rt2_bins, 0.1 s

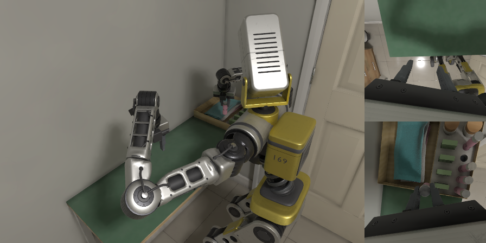R 373 -352 154, 9 -33 -94, -96 -28 0, 25. L 308 288 303, 8 -3 -100, -33 -94 0, 61. Base. Camera -216 758 886, 52 -64 -56, -80 -60 -6

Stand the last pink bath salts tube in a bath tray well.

0 124 119 129 128 128 115 211 128 128 128 128 128 128 113 128 128 128
